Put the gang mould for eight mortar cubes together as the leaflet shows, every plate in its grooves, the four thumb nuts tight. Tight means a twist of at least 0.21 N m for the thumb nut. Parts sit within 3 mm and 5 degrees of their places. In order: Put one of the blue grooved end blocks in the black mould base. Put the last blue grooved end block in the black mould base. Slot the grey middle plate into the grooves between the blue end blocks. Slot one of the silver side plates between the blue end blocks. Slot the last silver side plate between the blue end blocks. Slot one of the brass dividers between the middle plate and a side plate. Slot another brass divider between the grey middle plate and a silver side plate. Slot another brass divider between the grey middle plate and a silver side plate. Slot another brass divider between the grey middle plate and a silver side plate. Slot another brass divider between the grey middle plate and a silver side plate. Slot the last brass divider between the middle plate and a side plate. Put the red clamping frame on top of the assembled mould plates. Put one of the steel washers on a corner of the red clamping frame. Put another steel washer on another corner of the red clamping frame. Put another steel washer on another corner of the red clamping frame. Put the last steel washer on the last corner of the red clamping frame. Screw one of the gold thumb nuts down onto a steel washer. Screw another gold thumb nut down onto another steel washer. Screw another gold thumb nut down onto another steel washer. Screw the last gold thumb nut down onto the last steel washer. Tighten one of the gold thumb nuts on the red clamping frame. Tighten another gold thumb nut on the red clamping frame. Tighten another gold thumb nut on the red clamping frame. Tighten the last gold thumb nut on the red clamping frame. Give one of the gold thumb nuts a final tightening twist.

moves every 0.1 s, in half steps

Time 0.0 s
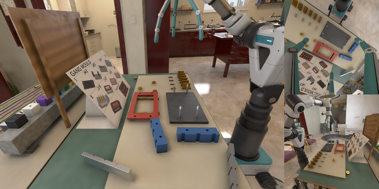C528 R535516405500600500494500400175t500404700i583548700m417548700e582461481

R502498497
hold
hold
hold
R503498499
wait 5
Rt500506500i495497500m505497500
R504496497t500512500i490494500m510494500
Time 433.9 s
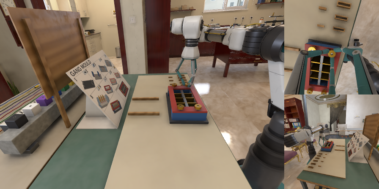C528 R558580427500600500590500456019t500485697i515504698m487511698e595524505

R504496497500528500500i451480472
R504496497500528500500i450481472m544467471
R504496497500526500500
R504496497500526500500t500535484i449484472m543465471
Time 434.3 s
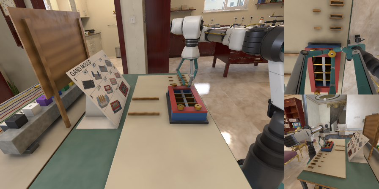C528 R558580427500600500582500443019t500486697i516503698m488513698e595524505

R504496497500526500500i448485472m542464471
R504496497500528500500i448487472m541462470
R504496497500528500500
R504496497500528500500i447489472m540459469
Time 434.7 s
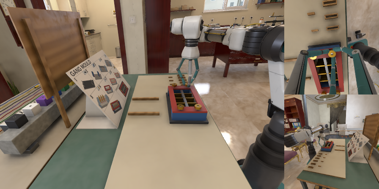C528 R557580427500600500572500431019t500486697i516501698m490514698e595524505

R504496497500522500500i447491472m539458469
R504496497500516500500i446493473m538456469
R504496497500512500500
R504496497500512500500i446495473m536455470
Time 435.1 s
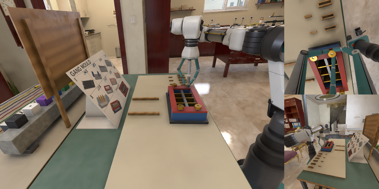C528 R558580427500600500566500425019t500486697i516501698m490514698e595524505

R504496497500512500500
R504496497500512500500t501535485i445496473m536453470
R505496496500510500500t501535484i445497473m535452469
R504496497500510500500
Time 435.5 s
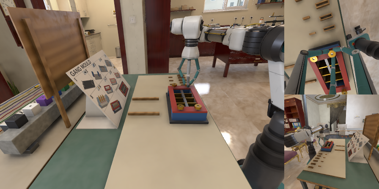C528 R558580427500600500562500421019t500486697i516501698m489514698e595524505

R504496497500510500500t501535485i445499473m534451469
R504496497500512500500t501535485i444500473m534450469
R504496497502512501500
R504496497502512501500t501535484
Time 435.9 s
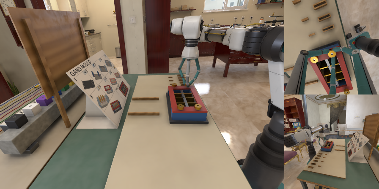C528 R558580427500600500558500418019t500486697i515501698m490514698e595524505

R503496495500510500500t501535484
R504498497500498500500t501535484
Rt501535485
Rt501535485
